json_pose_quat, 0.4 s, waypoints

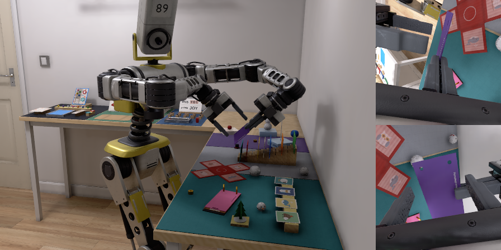R 383 80 199, 58 37 -72, 61 39 69, 82. L 439 81 200, -61 -39 -69, 58 37 -72, 1. Base. Camera 1053 -1014 512, -62 75 -24, 77 63 0
{"right": {"position": [0.383, 0.080, 0.199], "rotation": [0.179, 0.446, 0.814, 0.327], "gripper": 0.082}, "left": {"position": [0.439, 0.081, 0.200], "rotation": [0.189, -0.443, -0.805, 0.346], "gripper": 0.001}, "base": [0.000, 0.000, 0.000]}

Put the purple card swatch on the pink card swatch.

{"right": {"position": [0.397, 0.088, 0.183]}, "left": {"gripper": 0.000}}
